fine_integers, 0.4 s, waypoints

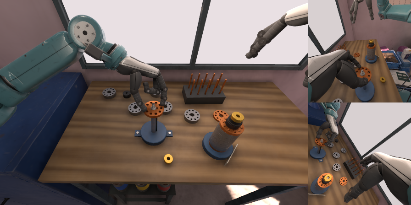R 437 -245 1124, 0 0 -100, 91 42 0, 96, tips 15 -12 123, 21 106 124, 4 106 125. L 440 10 999, -50 -22 -84, -43 90 1, 24, tips 15 -22 124, 15 -76 125, 7 -45 63. Base. Head 1 46. Camera 189 1 1267, 69 1 -72, 2 -100 0
43728,-24546,112378,-16922,-26466,-6,9600,1502,-1203,12307,2122,10564,12425,404,10633,12533,44031,977,99929,5668,-25038,1494,2352,1476,-2166,12403,1507,-7572,12520,655,-4465,6272,0,0,0,168,8038

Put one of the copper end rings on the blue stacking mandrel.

43677,-24500,112476,-16930,-26511,45,9600,1500,-1198,12309,2123,10560,12426,403,10630,12534,44031,977,94929,5727,-25160,1402,878,1682,-4385,11789,1721,-5416,12011,658,-4473,6271,-67,0,0,119,7980
